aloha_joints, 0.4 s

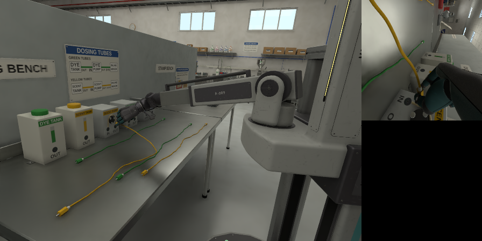R joints 34 77 183 63 -58 -152, 760 -296 97, 75 -23 -62, 29 96 0, 0, tips 17 38 121, 17 62 122, 7 32 69, -8 29 63, -17 31 56. Torso joints 682. Base. Camera 319 750 443, 8 -96 -27, -99 -10 6
[0.590, 1.343, 0.183, 1.100, -1.016, -2.659, 0.00, 0.017, 0.038, 0.121, 0.017, 0.062, 0.122, 0.007, 0.032, 0.069, -0.008, 0.029, 0.063, -0.017, 0.031, 0.056, 0.682, 0.000, 0.000, 0.000]

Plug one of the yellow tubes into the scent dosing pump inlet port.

[0.589, 1.343, 0.186, 1.101, -1.023, -2.660, 0.00, 0.019, 0.050, 0.116, 0.017, 0.052, 0.119, 0.007, 0.032, 0.069, -0.008, 0.029, 0.063, -0.017, 0.031, 0.057, 0.682, 0.000, 0.000, 0.000]
